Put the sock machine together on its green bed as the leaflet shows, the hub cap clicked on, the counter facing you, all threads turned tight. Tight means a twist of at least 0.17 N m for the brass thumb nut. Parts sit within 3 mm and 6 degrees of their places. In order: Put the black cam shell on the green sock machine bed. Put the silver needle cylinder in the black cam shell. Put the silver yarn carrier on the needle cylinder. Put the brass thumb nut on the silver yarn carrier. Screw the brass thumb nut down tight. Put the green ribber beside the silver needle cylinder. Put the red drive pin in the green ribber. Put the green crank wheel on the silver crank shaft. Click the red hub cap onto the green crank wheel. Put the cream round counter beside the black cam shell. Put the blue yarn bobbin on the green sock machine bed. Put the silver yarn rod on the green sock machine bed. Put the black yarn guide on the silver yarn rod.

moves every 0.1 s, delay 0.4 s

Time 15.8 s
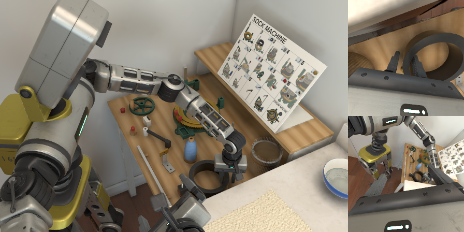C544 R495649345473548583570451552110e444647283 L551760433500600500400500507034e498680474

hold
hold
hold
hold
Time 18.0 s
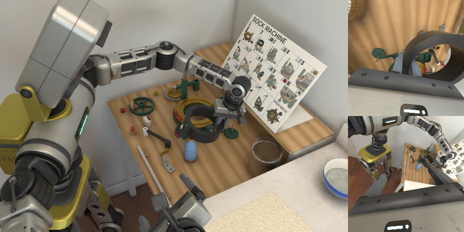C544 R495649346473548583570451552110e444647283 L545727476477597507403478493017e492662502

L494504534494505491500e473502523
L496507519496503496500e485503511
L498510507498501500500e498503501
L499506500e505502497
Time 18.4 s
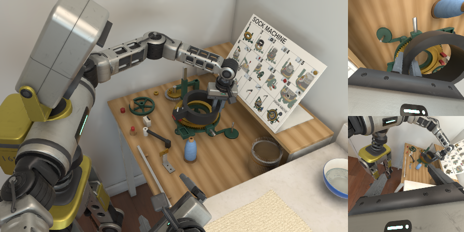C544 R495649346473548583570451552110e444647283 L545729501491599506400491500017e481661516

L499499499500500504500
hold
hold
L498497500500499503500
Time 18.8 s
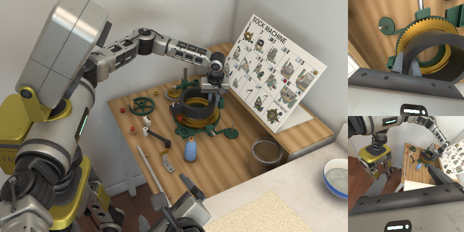C544 R495649346473548583570451552110e444647283 L544733511503600500400503506017e473663523

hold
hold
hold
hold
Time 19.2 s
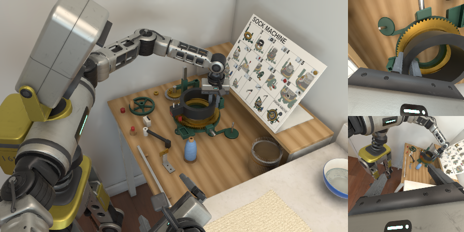C544 R495649346473548583570451552110e444647283 L544734510501600500400501506017e474663523

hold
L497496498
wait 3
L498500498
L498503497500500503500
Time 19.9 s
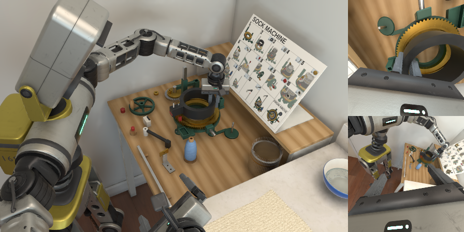C544 R495649346473548583570451552110e444647283 L543734510501600500400501505017e474663523

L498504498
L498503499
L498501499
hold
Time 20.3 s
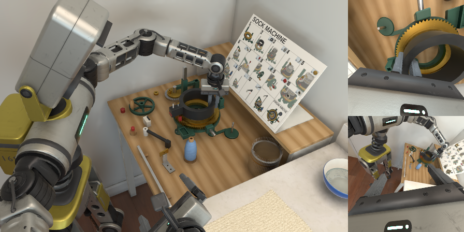C544 R495649346473548583570451552110e444647283 L543735510501600500400501505017e473663523

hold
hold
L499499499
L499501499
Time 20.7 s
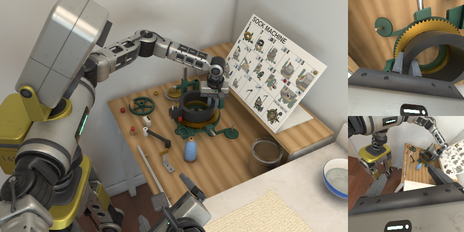C544 R495649346473548583570451552110e444647283 L543737510500600500400500506017e474664522

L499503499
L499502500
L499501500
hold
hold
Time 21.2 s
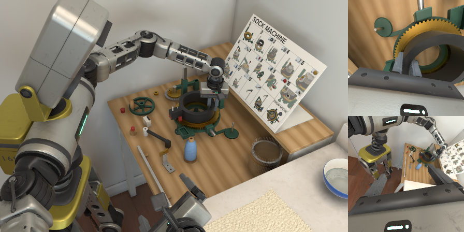C544 R495649346473548583570451552110e444647283 L543738510500600500400500506017e474665522

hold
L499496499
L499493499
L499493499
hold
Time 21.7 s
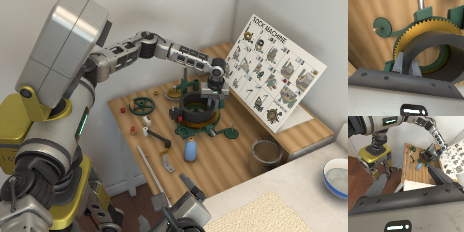C544 R495649346473548583570451552110e444647283 L543739510499600499400499506017e475665521

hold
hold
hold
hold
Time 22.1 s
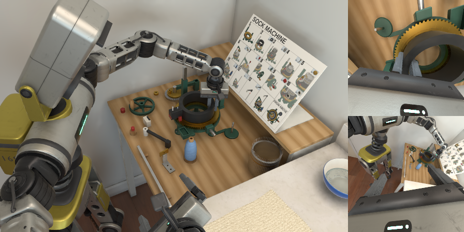C544 R495649346473548583570451552110e444647283 L543738510500600500400500506017e474665522

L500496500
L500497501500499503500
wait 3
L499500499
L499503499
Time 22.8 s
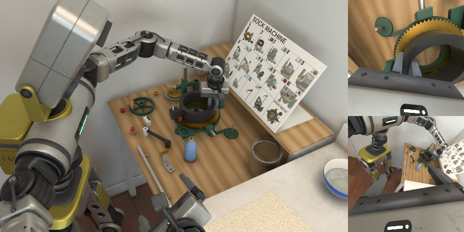C544 R495649346473548583570451552110e444647283 L543738510500600500400500505017e474665522

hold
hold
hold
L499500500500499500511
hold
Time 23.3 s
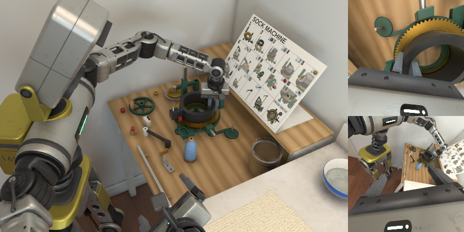C544 R495649346473548583570451552110e444647283 L543739510500600500400500506017e475665522

L498501500
hold
hold
hold
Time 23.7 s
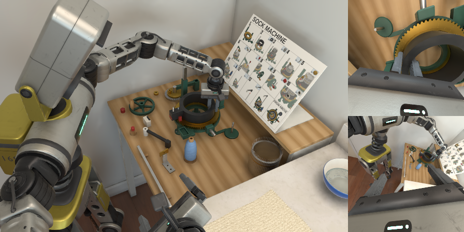C544 R495649346473548583570451552110e444647283 L543739510501600500400501505028e474665522

hold
hold
L500500501
L501500501
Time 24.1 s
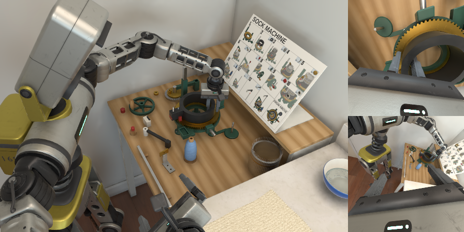C544 R495649345473548583570451552110e444647283 L543739510500600500400500505028e474665522

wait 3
L500489500
L500477500
L500470500
L500469499
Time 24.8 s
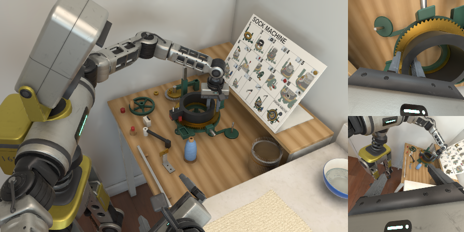C544 R495649345473548583570451552110e444647283 L543739510500600500400500505028e475666521

L502471497500499501500e501487500
L503477490500497501500
L508488474500492501500
L514498458499487501497
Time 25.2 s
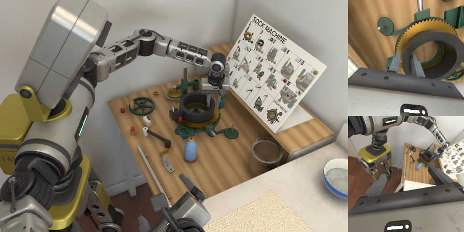C544 R495649345473548583570451552110e444647283 L543731510500600500400500505028e473663523

L518504448499484500500
L519505445499482499500
L518504444499479499500e526501472
L517504443498477499500e525501470
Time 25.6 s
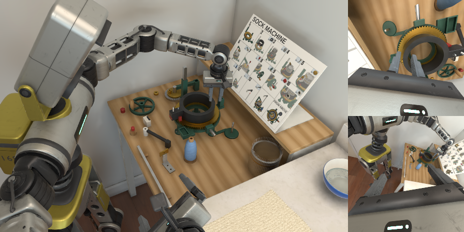C544 R495649346473548583570451552110e444647283 L545722505499600500400499499028e476659521

L516505443498478499500e525502467
L515507443499479500500
L514509448501482500500
L512512453502486500500
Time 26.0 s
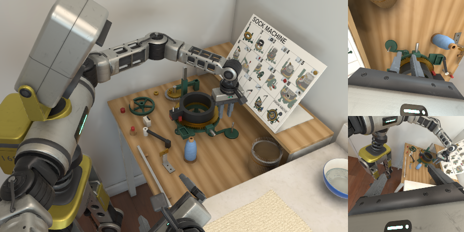C544 R495649346473548583570451552110e444647283 L552723481500600498404499471025e487661510

L509511465502490501500
L505508477501494501500
L503504489
hold
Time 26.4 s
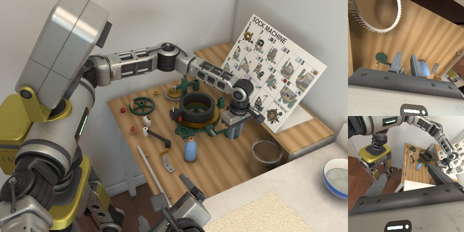C544 R495649345473548583570451552110e444647283 L558726456500600498418499443025e496662494

hold
hold
hold
L507495500497498495500
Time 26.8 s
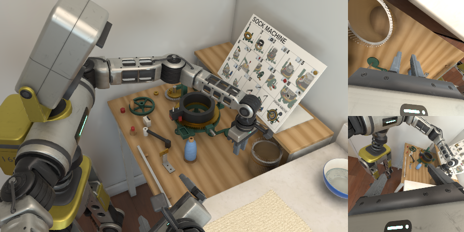C544 R495649345473548583570451552110e444647283 L561730445499600500424499435025e500665482

L514490499493495491500
L522488497488492487500
L527490496485489483500
L529497497485488482500
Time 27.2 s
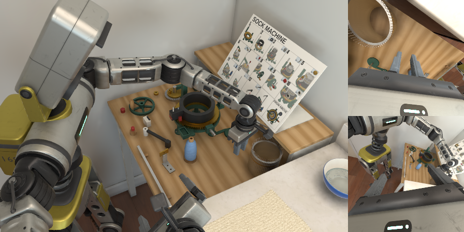C544 R495649345473548583570451552110e444647283 L561730445500600499424500435025e500665482

L528503498486489484500e493508513
L522508498489492487500
L514510498492494491500
L507507498
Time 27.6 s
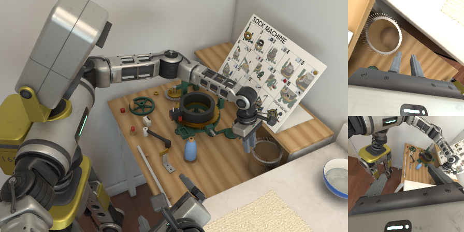C544 R495649345473548583570451552110e444647283 L571725443523596482434502425025e498665489

L502502500499499498500
hold
L500501501500500500500
hold
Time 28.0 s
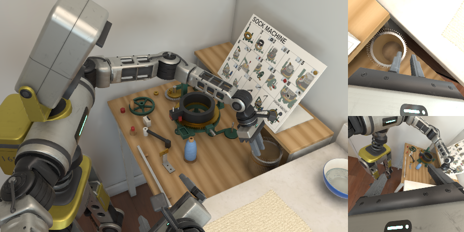C544 R495649346473548583570451552110e444647283 L580729442540587472443500418025e496669493

L500500500
hold
hold
L502510499
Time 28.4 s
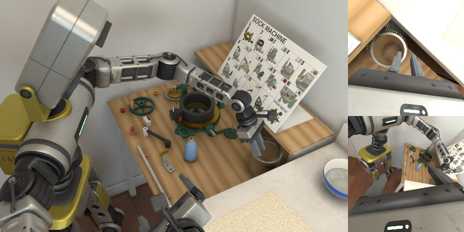C544 R495649345473548583570451552110e444647283 L580729442541586471443500418025e495670493

L504520497
L504523496
L504521496
L504520496
L504519497
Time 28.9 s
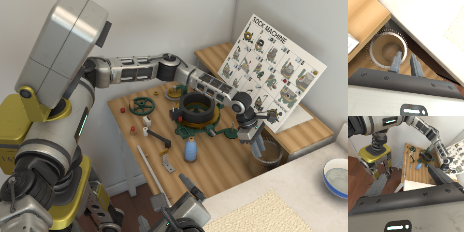C544 R495649346473548583570451552110e444647283 L580732442541587472443500418025e496671493

L504518498
L504516498
L502509498
hold
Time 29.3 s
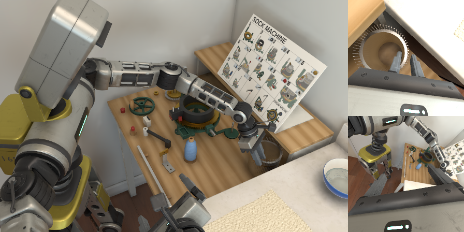C544 R495649346473548583570451552110e444647283 L582741440541587471443500418025e496676487

L500500501
hold
L500500501500500500475
L500500500
